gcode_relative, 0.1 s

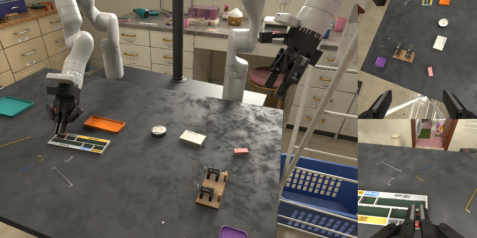R 632 -101 40, 71 21 -67, 28 -96 0, 6. L 454 515 242, 30 -26 -92, -91 -37 -19, 85. Camera 1084 545 536, -75 -35 -56, -43 90 1

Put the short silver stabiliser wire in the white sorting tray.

T1 G91 G1 X1.2 Y6.2 Z8.7 A-0.2 B0.3 C1.9 S8.1
